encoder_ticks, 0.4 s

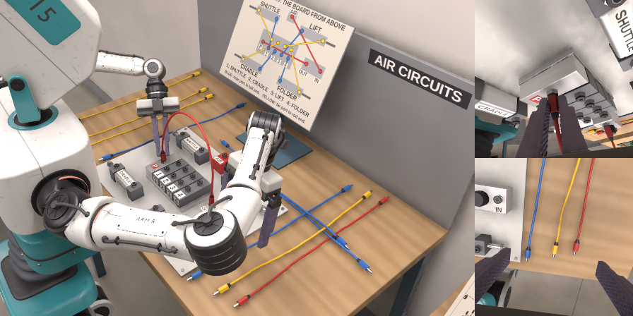R joints 120 61 -111 104 112 -101 38, 382 -326 179, -20 -1 -98, 6 -100 0, 128. L joints 79 51 -87 92 125 -76 -83, 414 131 77, -30 -60 -74, 89 -46 1, 14. Torso joints 384. Base. Camera -70 -924 1000, 45 62 -64, 81 -59 0
3417,2744,781,3236,3326,895,2486,128,2948,2627,1054,3100,3467,1182,1103,14,384,0,0,2048

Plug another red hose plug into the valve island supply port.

3415,2744,779,3237,3324,898,2486,128,2949,2628,1052,3096,3471,1182,1102,0,387,0,0,2048
